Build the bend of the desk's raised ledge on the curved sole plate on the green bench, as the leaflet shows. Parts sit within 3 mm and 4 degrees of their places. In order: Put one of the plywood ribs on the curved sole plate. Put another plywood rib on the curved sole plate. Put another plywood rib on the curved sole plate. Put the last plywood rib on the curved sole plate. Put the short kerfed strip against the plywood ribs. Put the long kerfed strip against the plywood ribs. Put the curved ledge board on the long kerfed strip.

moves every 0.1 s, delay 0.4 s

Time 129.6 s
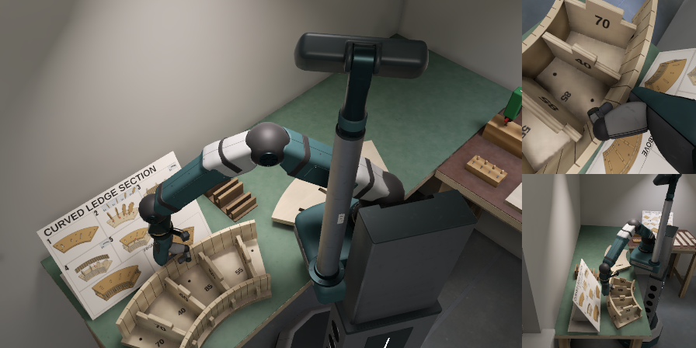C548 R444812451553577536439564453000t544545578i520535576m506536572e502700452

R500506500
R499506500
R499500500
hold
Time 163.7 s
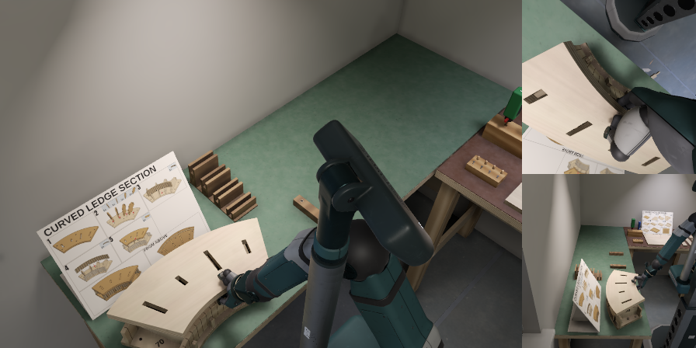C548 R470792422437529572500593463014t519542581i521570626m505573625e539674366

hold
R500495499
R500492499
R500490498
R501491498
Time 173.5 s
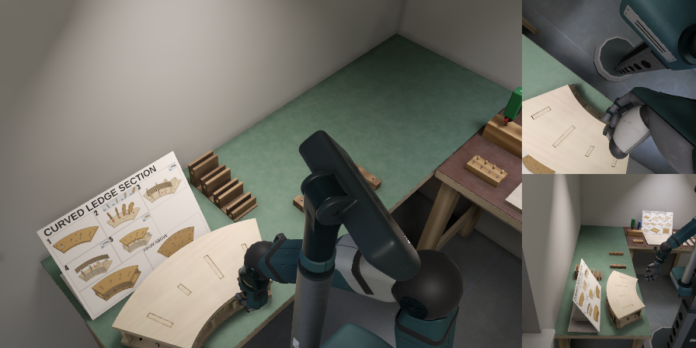C548 R486769404448562559534578447009t521545581i521563623m504574626e558663344

Rt499476499i500512497m500512499
Rm500506499
hold
hold
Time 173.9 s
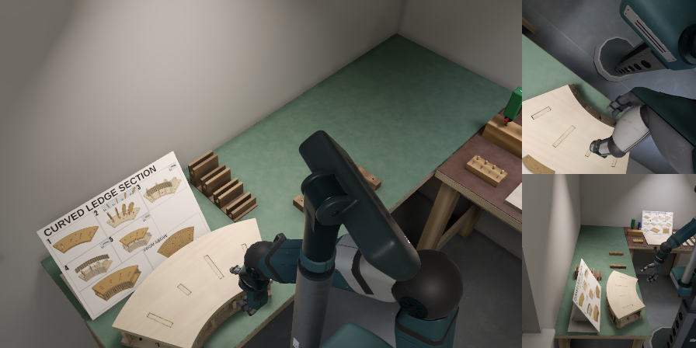C548 R486769404448562559534578447087t516498625i521601626m504600626e558663344

hold
Rt500499500
hold
hold
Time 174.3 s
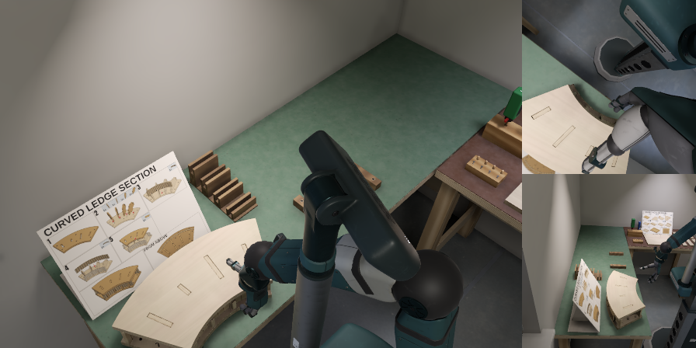C548 R486769404448562559534578447096t515488623i521604625m504606626e558663344

hold
hold
hold
hold
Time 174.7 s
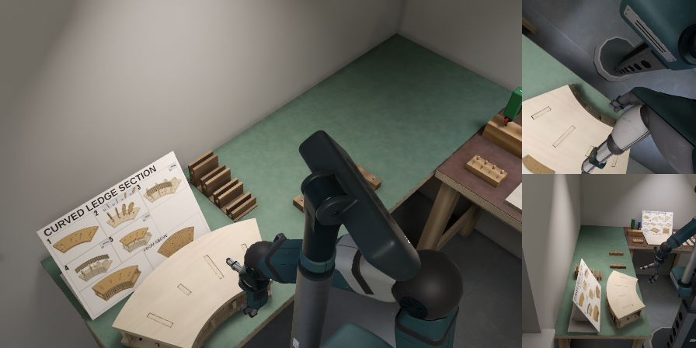C548 R486769404448562559534578447096t515487623i521604625m504606626e558663344

hold
hold
hold
hold
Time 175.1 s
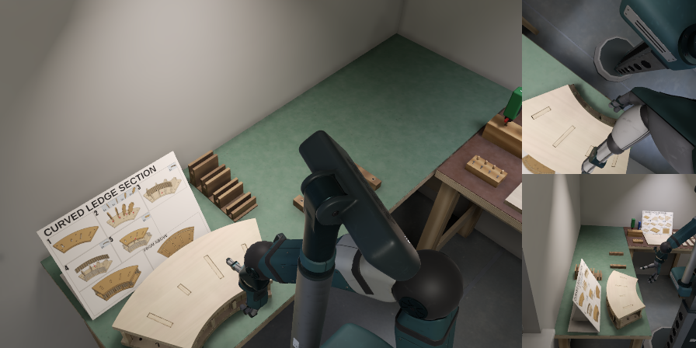C548 R486769404448562559534578447096t515487623i521604625m504606626e558663344

done
